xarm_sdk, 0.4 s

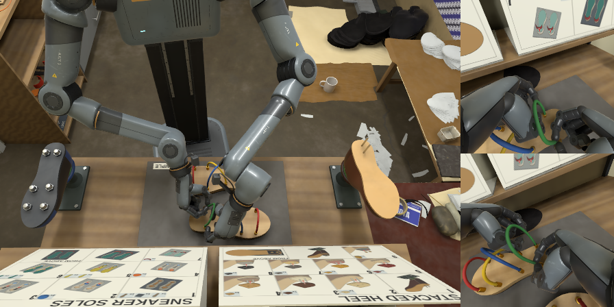R 534 25 67, 30 69 -66, 71 -62 -33, 0, tips 17 37 108, 24 52 110, 6 45 64, -14 43 56. L 594 24 94, -33 -40 -85, -93 28 23, 7, tips 17 -30 107, 25 -63 109, 6 -44 75, -13 -40 66. Base. Camera 866 6 998, -47 12 -87, 19 98 3
right.set_servo_cartesian([534.0, 25.4, 66.7, -153.4, -42.6, 30.4])
right.set_gripper_position(0)
right.move_thumb(17.0, 36.6, 108.4)
right.move_index(24.3, 51.5, 109.9)
right.move_middle(5.6, 44.5, 63.6)
right.move_ring(-13.6, 43.3, 56.2)
left.set_servo_cartesian([594.4, 23.6, 93.9, 165.1, -28.0, -99.7])
left.set_gripper_position(58)
left.move_thumb(17.2, -30.1, 107.3)
left.move_index(25.4, -62.5, 109.0)
left.move_middle(5.6, -43.7, 74.7)
left.move_ring(-13.1, -39.8, 66.5)
base.move(0.0, 0.0, 0.0)

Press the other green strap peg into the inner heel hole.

right.set_servo_cartesian([540.9, 42.5, 64.0, -154.4, -41.8, 29.0])
right.set_gripper_position(1)
right.move_thumb(19.3, 51.0, 100.4)
right.move_index(23.4, 37.1, 99.8)
right.move_middle(5.6, 44.6, 63.6)
right.move_ring(-13.4, 42.6, 56.6)
left.set_servo_cartesian([599.1, 23.9, 97.5, 163.8, -29.8, -92.9])
left.move_thumb(17.1, -30.0, 107.3)
left.move_index(25.2, -62.4, 108.9)
left.move_middle(5.6, -43.8, 74.4)
left.move_ring(-13.2, -39.8, 66.6)
